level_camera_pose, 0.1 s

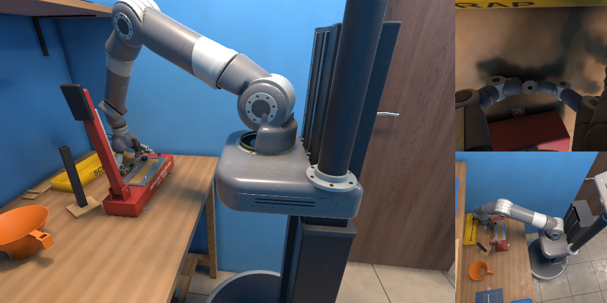R -427 504 913, 3 99 12, 30 -12 95, 19, tips 0 -24 157, 30 116 164, 0 18 159, -30 116 164. Base. Camera 511, 0 43 90, 100 1 0
R393626478503599512530488595019t500500500i500500500m500500500r500500500 B500500500

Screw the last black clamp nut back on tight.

R393626478503599512530488595004t500505498i500492505m500492497r500492506
